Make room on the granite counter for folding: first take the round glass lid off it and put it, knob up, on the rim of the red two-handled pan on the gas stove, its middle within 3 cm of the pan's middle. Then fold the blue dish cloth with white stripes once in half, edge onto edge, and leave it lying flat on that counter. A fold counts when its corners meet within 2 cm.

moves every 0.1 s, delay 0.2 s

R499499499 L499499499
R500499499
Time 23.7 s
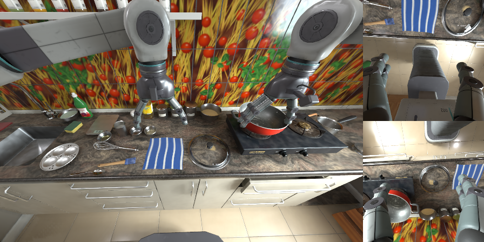C541 R569563324500600500400500497126t500425646i512574647m488574647e628499251 L486563323500600500600500503126t500575645i512426647m488426647e398520295

R505499499501501500500
R512499499502504500500
R520501499502506501500
R528503499502508501500
R534506499503509501500
R537510498503510502500
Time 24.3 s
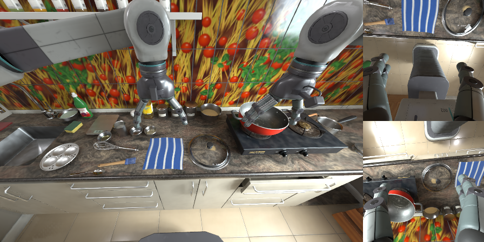C541 R574563324499600502400499502126t500425646i512574647m488574647e632502248 L486563323500600500600500503126t500575645i512426647m488426647e398520295

R538515497503511503500
R536521497503511503500
R531527497502510504500
R523532497502508504500e519546491
R513535499501506504500e517551498
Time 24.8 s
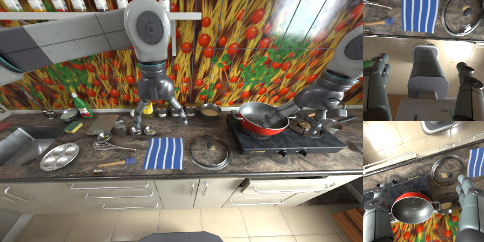C541 R593571324495600508402494520126t500425646i512574647m488574647e643517238 L486563323500600500600500503126t500575645i512426647m488426647e398520295

R503537502501504504500e513552505
R493539505501503504500e509553511
R482538507501500503500e506552518
R474534508501498502500e500549525
R468530510501496501500e496546530
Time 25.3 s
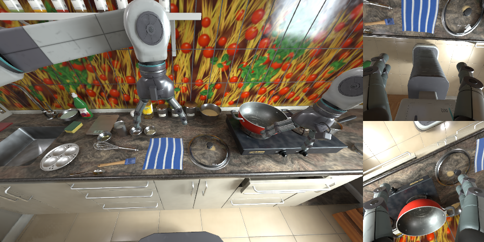C541 R598591326487599511406484530126t500425646i512574647m488574647e651544238 L486563324500600500600500503126t500575645i512426647m488426647e397520295

R464524510502495500500e493538531
R462518510503494499500e490530533
R463515509503494499500e489524531
R466510507503494499500e489518528
R470507505503495499500e489515524
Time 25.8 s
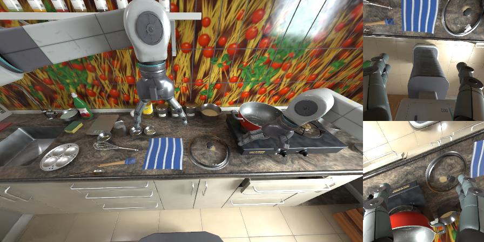C541 R582606331484598512404482523126t500425646i512574647m488574647e649565252 L486563323500600500600500503126t500575645i512426647m488426647e398520295

R476505504502496498500e491509521
R483502502502497499500
R490500501
R496500499501499500500
hold
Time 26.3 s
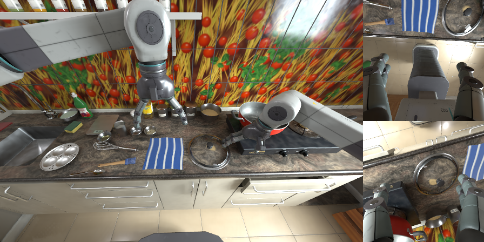C541 R568611335486598515402484514126t500425646i512574647m488574647e644571264 L486563323500600500600500503126t500575645i512426647m488426647e398520295

hold
R499498499
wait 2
R499497498
R498497498
R498497498
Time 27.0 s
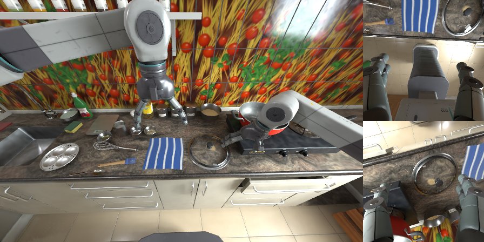C541 R567611335486598516402483513126t500425646i512574647m488574647e644572264 L486563323500600500600500503126t500575645i512426647m488426647e398520295

hold
hold
R493504507499500498500t500501500i500499500m500499500
R486510516498500497500t500507500i500493500m500493500
R479516527498500496500t500512500i500488500m500488500
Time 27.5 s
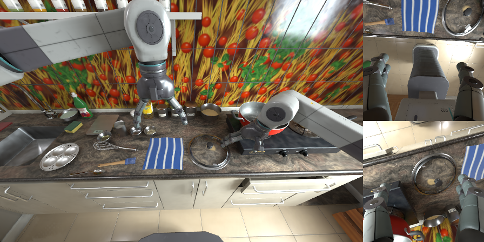C541 R567611335486598516402484513126t500425646i512574647m488574647e644572264 L486563323500600500600500503126t500575645i512426647m488426647e398520295

R475520534498501495500t500511500i500489500m500489500
R471524536497501494500t500509499i500490499m500490499
R471525536497500494500t500507500i500489500m500489500
R473527535498500494500t500505500i500489500m500489500
R476528532498501495500t500506500i500488500m500488500
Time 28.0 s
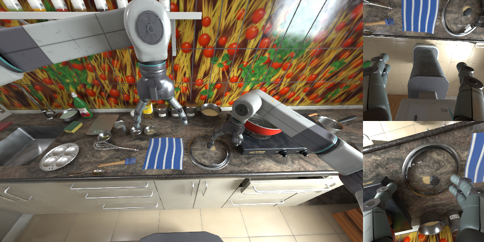C541 R555622351494599510401493514101t500440646i512558647m488558647e630581282 L486563323500600500600500503126t500575645i512426647m488426647e398520295

R481525525499501496500t500507500i500489500m500489500
R487520518500500497500t500508500i500489500m500489500
R494510509t500508500i500495500m500495500
Rt500509500i500495500m500495500
R500498499500500500500t500509500i500496500m500496500
